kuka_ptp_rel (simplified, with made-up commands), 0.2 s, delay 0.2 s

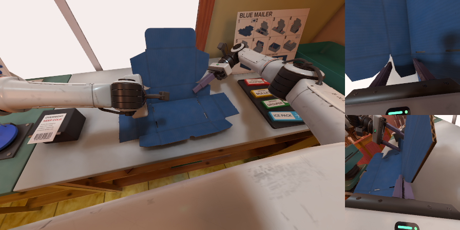R joints 75 33 -84 28 142 -103 -80, 539 -227 41, -24 84 -48, 89 -1 -46, 3. L joints 92 21 -100 115 -138 84 10, 524 24 64, 70 -5 -71, -71 1 -70, 76. Torso joints 329. Base. Head -14 54. Camera 141 -17 428, 57 -14 -81, -23 -97 0

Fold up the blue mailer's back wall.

R: PTP_REL {A1 -2.12, A2 8.33, A3 2.42, A4 15.20, A5 -1.78, A6 10.46, A7 -3.13}
R: GRIP(0.0)
L: PTP_REL {A1 -0.18, A2 -6.54, A3 3.21, A4 -4.55, A5 8.79, A6 2.39, A7 -0.32}
L: GRIP(89.8)
